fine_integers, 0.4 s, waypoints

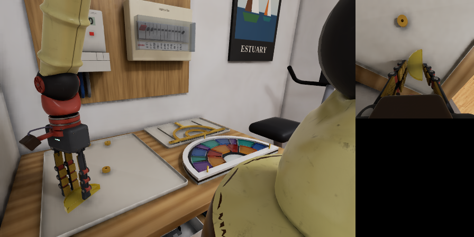R 557 75 35, 0 0 -100, -98 -22 0, 46. Base. Camera 92 251 361, 57 -76 -30, -80 -60 0
55710,7531,3534,-24487,19663,73,4634,0,0,0

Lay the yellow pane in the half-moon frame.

55559,7087,5259,-24462,19723,84,4158,3,4,1
